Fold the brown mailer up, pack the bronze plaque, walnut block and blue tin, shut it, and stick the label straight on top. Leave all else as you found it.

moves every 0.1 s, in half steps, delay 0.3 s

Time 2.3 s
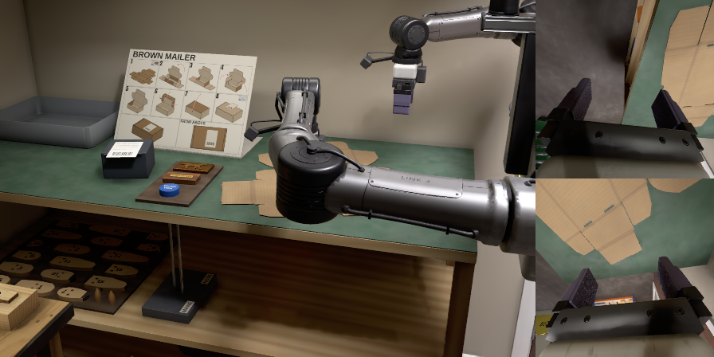C523 R580610616500600500528500596094e660562631 L513627538500600500528500596094e513592457

hold
R500496500 L500496500
R500484500e500484500 L500484500e500484500
R500470500e500468500 L500470500e500468500
R499456502e500456500 L499454502e500456500
R500446500e501452498 L500446500e500452500
R500444500e501450498 L500446500e500450500
R500450500e501452498 L498450499e500452500
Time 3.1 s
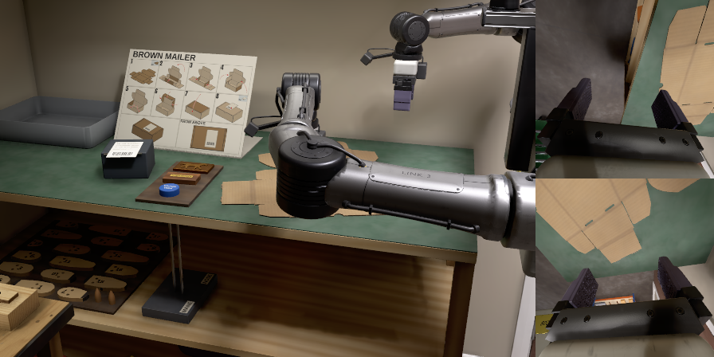C523 R580605616500600500528500596094e660556630 L513623538500600500528500596094e513586457

R500460500e500458500 L498458499e500458500
R500460500e500460500 L500460500e500460500
R500462500e499460502 L502462501e500460500
R500456500e500456500 L500458500e500456500
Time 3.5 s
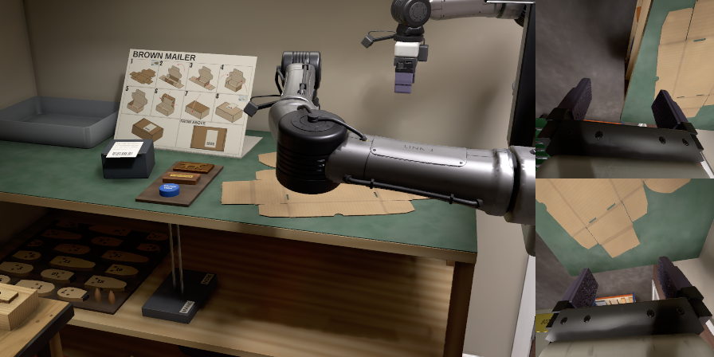C523 R580596616500600500528500596094e660548630 L513613538500600500528500596094e513578458

R500456500e500456500 L500456500e500456500
R500456500e500456500 L500456500e500458500
R500464500e499460502 L500464500e500460500
R500476500e499470504 L500478500e499470498
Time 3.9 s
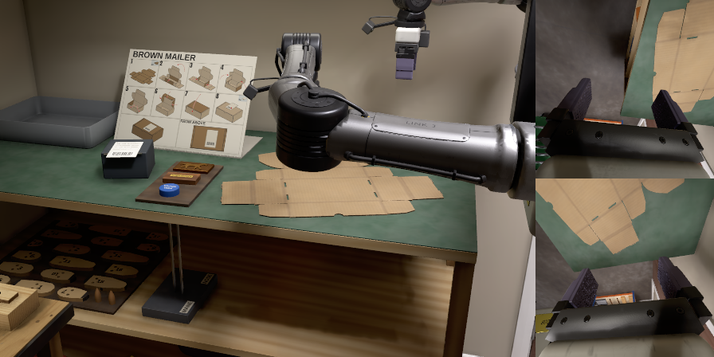C523 R580586616500600500528500596094e660538630 L513603539500600500528500596094e513568458

hold
hold
hold
hold
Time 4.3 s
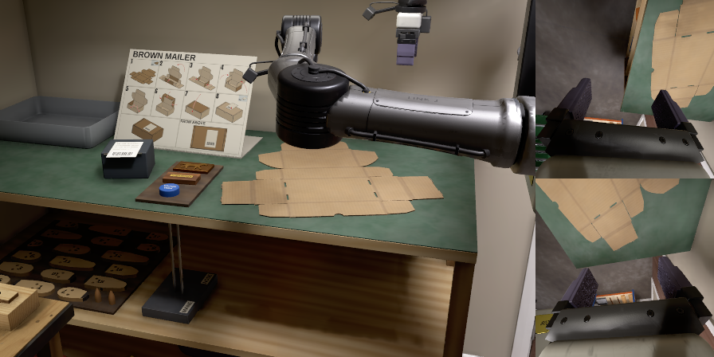C523 R580580616500600500528500596094e660531631 L513597538500600500528500596094e513561457

hold
hold
L501500498501500498500
L503506497504502495500
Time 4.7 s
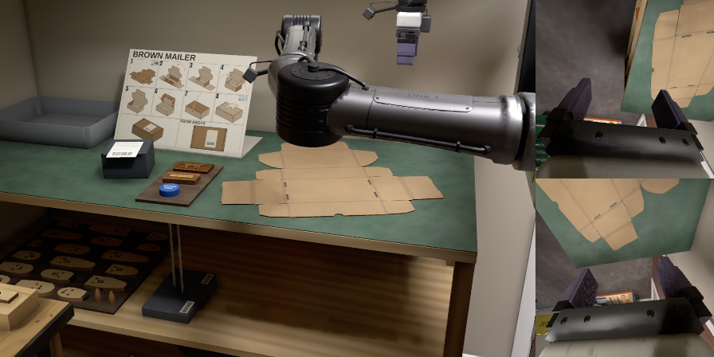C523 R580580616500600500528500596094e660532631 L513597538500600500528500596094e513562457

L506512493509504492500
L507518490512504487500e493540475
L509522484515504484500e493554465
L510526478518506480500e494562455
L512528474523506479500e497568445
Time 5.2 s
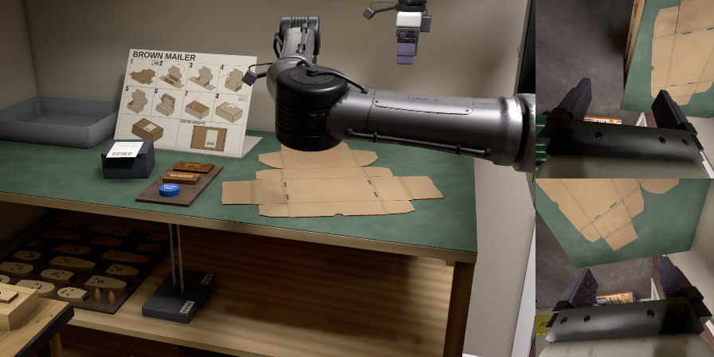C523 R580580616500600500528500596094e660532631 L513598538503600503529497596094e512564456

L511530468526506476500e502580442
L510530463527504477500e509586434
L509532455529502477500e515588425
L507532448533500478500e524592417
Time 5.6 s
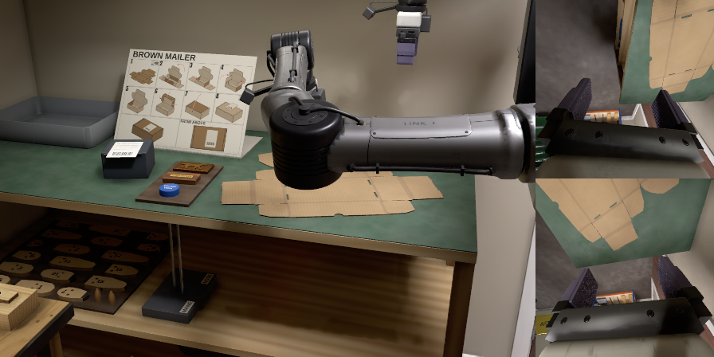C523 R580580616500600500528500596094e660532631 L515603534516598515531481593094e511576447

L507532440533498480500e534594412
L507530433532496482500e543588408
R500500500 L506530427531494486500e551580402
L506530421530492490500e560572401
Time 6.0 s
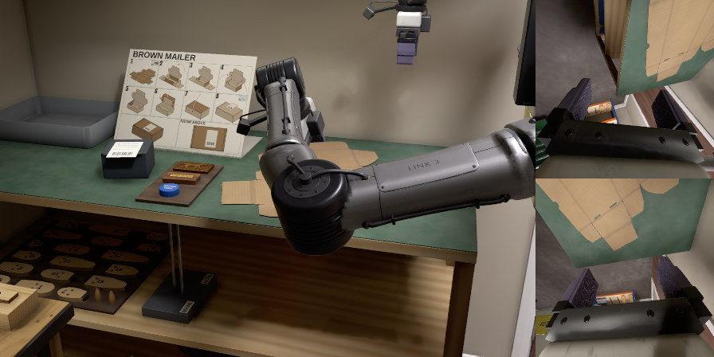C523 R580580616500600500528500596094e660532631 L517610525532588534528457586094e513594432

L509528417529490494500e566564400
L512524416526488497500e571554404
L514522416521488500500e573542406
L515518419516490502500e573530413
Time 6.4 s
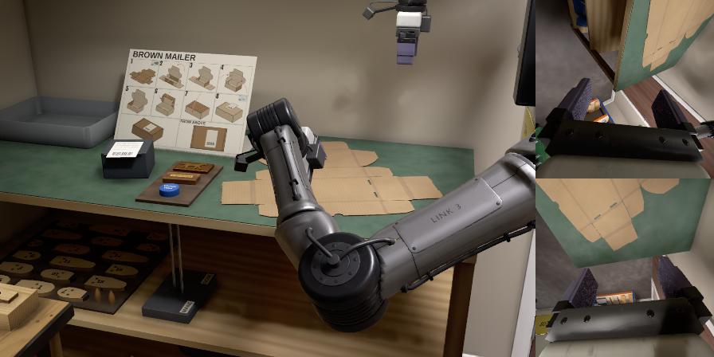C523 R580580616500600500528500596094e660532631 L518616510539575554519436575094e523610412

L518516422513490506500e571518418
L521514427510492507500e568508422
L521510433509492507500e564500429
L520506443506494508500e557496439
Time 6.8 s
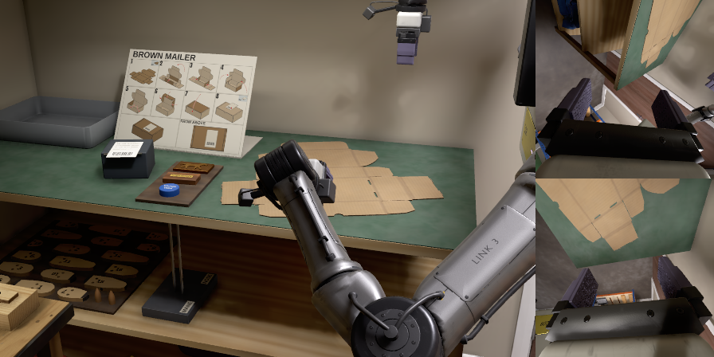C523 R580580616500600500528500596094e660532631 L520620493534565568513425565094e538620393

L520502452504496507500e550492448
L520502458504498507500e542488456
L516500465502498507500e534488462
L513500475500500506500e525488472
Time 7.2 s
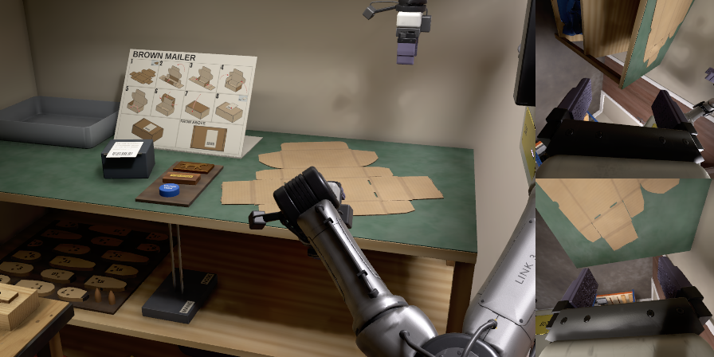C523 R580580616500600500528500596094e660532631 L524622479527561574513421560094e551620378

L509500482e518490482
L507500490499500502500
hold
hold
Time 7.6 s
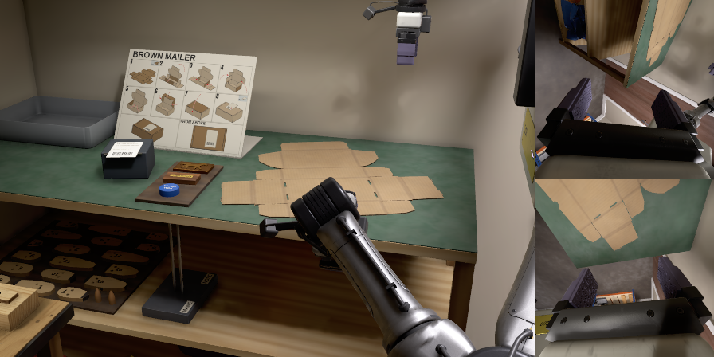C523 R580580616500600500528500596094e660532631 L528622471523561576517421559094e558618370

hold
hold
R498504499498500501500
R495514496495500503500
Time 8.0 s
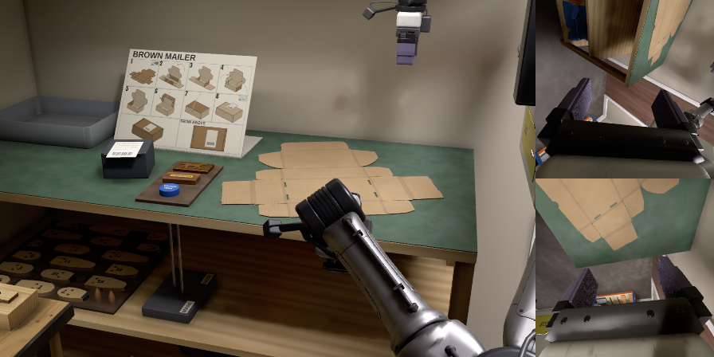C523 R580580616500600500528500596094e660532631 L528622470522562575517421559094e559617368

R491526493491502504500e496534513
R489538488486502504500e497546518
R486548484483502508500e494564521
R482556476481502509500e491574523
R476566468476502510500e487588523
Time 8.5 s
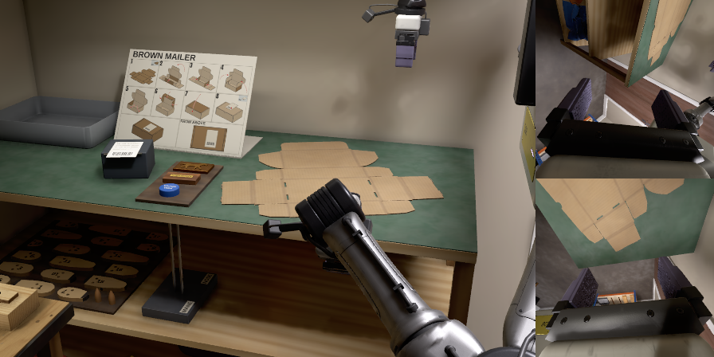C523 R579582615499600497528503596094e660535632 L528622470522562575517421559094e559617368

R472570459473502509500e483600522
R469572448470500510500e478612519
R466572436468500510500
R463570427466500511500
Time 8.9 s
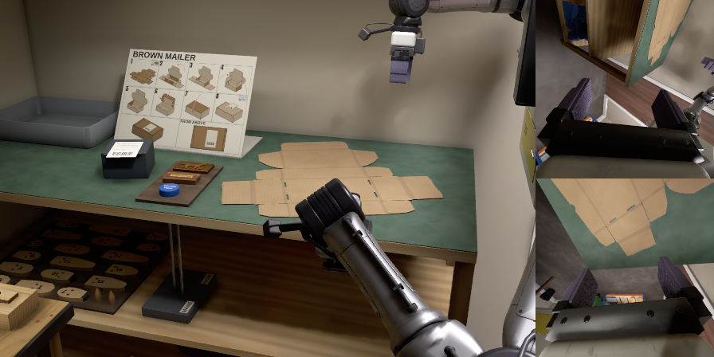C523 R575594611493598483529518594094e658550637 L528622470522562575517421559094e559617368

R463564419466500511500e466616494
R463556410466500509500e463608490
R464548407466500509500e460610480
R467538405469498508500e459604476
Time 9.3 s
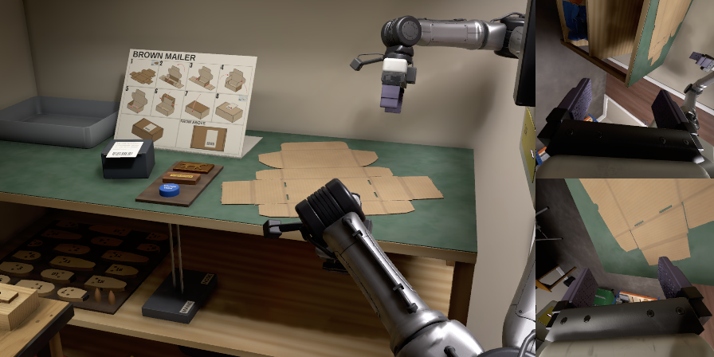C523 R568609598486591462527541587094e653574639 L528622470522562575517421559094e559617368

R471530406471498508500e461594470
R473520411473498507500e461584468
R479514421476498505500
R482508432478498504500
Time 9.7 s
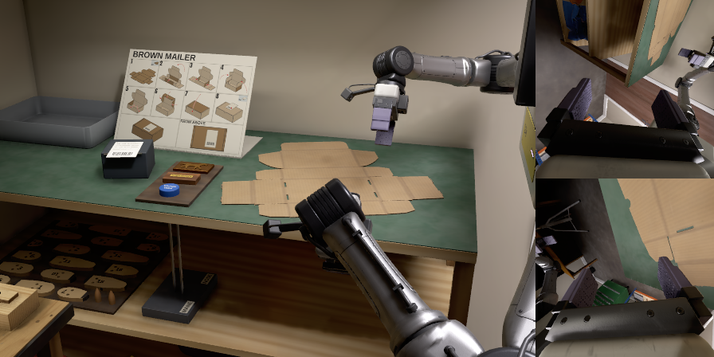C523 R560619580480579442523562575094e645597636 L528622470522562575517421559094e559617368

R486504446482498503500
R491502460489498503500
R495500476493498502500
hold
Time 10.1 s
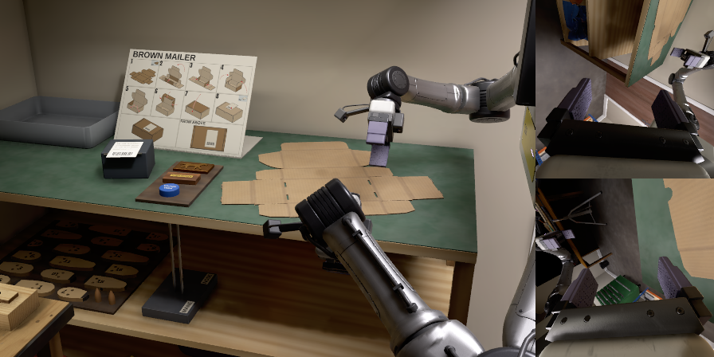C523 R555622563478566428519575564094e637612630 L528622470522562575517421559094e559617368

R501500498
hold
R500500500
hold
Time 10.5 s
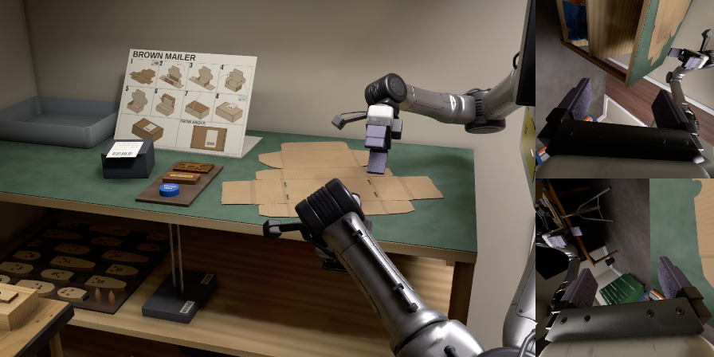C523 R554622557478562424517579559094e635616627 L528622470522562575517421559094e559617368

R500496500 L500496500
R500488500e501490498 L500488500e500488500
R500476500e501478498 L500476500e502476501
R500466500e501466498 L498466499e502466501
R500460500e500460500 L500460500e500460500
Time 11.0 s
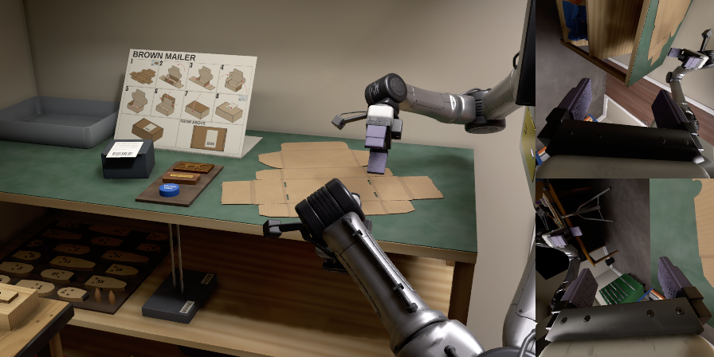C523 R554622557478562424517579559094e635616627 L528622470522562575517421559094e559617368

R500450500e498454501 L500450500e498454499
R500444500e497450503 L500444500e496450499
R500446500e498452501 L500446500e498452499
R500452500e500454500 L500452500e500454500
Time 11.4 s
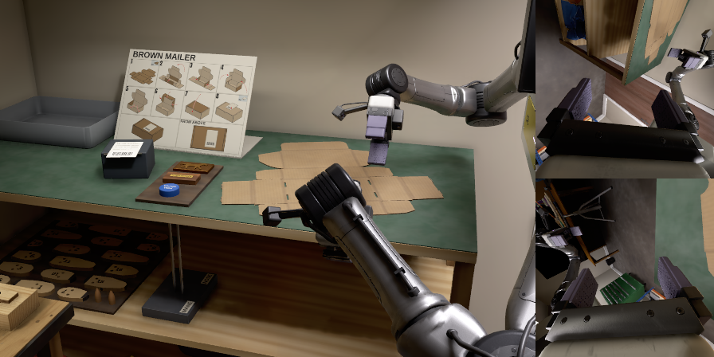C523 R554616557478562424517579559094e634610627 L528616470522562575517421559094e559610368

R500456500e500454500 L500456500e500454500
R500456500e500456500 L500456500e500456500
R500454500e500456500 L500454500e500456500
R500456500e500456500 L500456500e500456500
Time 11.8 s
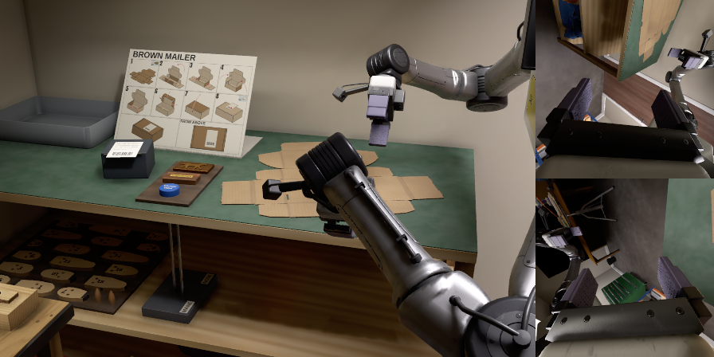C523 R554605557478562424517579559094e634600627 L528605470522562575517421559094e559601368

R500456500e500456500 L500456500e500456500
R500460500e500458500 L500458500e500456500
R500456500e500456500 L500456500e500456500
R500456500e500456500 L500456500e500456500
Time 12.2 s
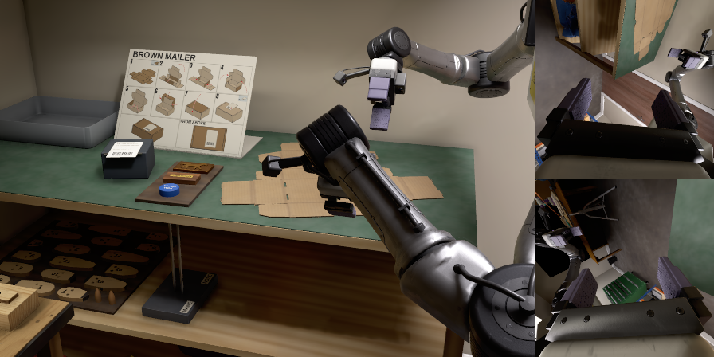C523 R554595557478562424517579559094e634591627 L528596470522562575517421559094e559591368

R499456502e500456500 L500458500e502456501
R500458500e502456501 L500458500e502456501
R500456500e500456500 L500456500e500456500
R500458500e500456500 L500456500e500456500
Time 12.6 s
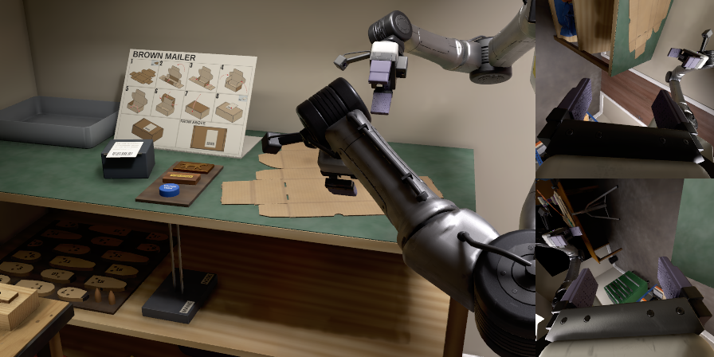C523 R554586557478562424517579559094e634582627 L528587470522562575517421559094e558582368

R500454500e500456500 L500454500e500456500
R500454500e500456500 L500454500e500456500
R500456500e500456500 L500458500e500456500
R500460500e502458501 L499460502e502458501
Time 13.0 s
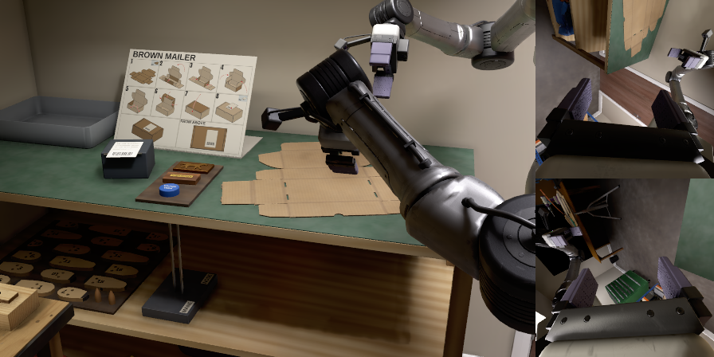C523 R554578557478562424517579559094e634573627 L528578470522562575517421559094e559573368

R500466500e502458499 L500464500e504458499
R500474500e505464497 L500472500e504464499
R500484500e502478499 L500484500e504478499
hold
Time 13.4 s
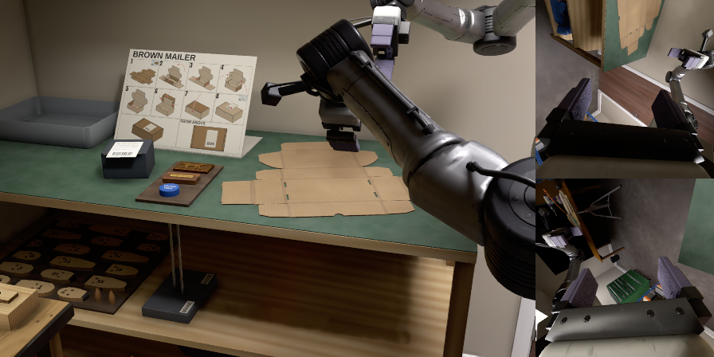C523 R554569557478562424517579559094e634564627 L528569470522562575517421559094e559564368

hold
hold
hold
hold
